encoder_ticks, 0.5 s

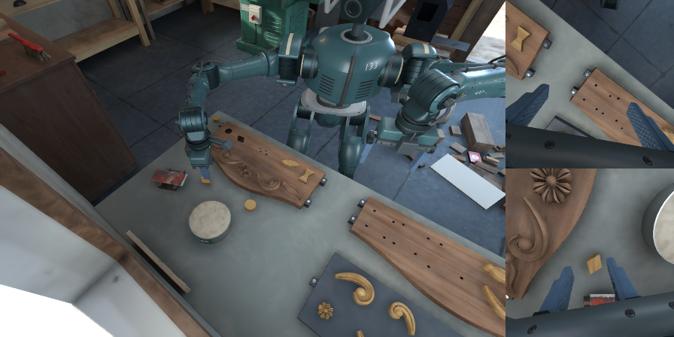R joints 94 57 -81 77 90 -103 98, 514 -393 73, -1 0 -100, 98 22 -1, 47. L joints 122 24 -100 80 118 -99 56, 480 103 201, 0 0 -100, 0 100 0, 110. Torso joints 247. Base. Camera 939 -119 697, -58 -17 -79, -24 97 -3
3113,2694,1130,2927,3067,874,3162,47,3438,2319,912,2955,3393,925,2679,110,247,0,0,2048

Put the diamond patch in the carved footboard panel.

3110,2680,1128,2875,3048,880,3138,47,3438,2319,912,2955,3393,924,2679,110,247,0,0,2048
